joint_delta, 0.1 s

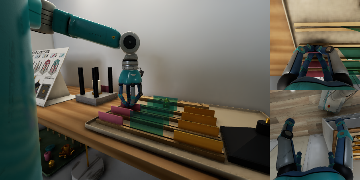R joints 107 78 -68 120 121 -99 10, 354 -246 1050, 0 0 -100, 50 86 0, 126, tips 0 -73 123, 72 0 123, 0 72 123, -72 0 123. L joints 73 94 -78 115 -84 74 13, 399 428 838, 0 0 -100, 92 -39 0, 9, tips 0 11 123, 11 0 123, 0 -12 123, -11 0 123. Torso joints 342. Base. Head 51 12. Camera 136 73 985, 61 76 -21, 78 -63 0

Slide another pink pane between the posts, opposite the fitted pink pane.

L500500500500500500500491t500499500i495500500m500505500r504500500 B500500500
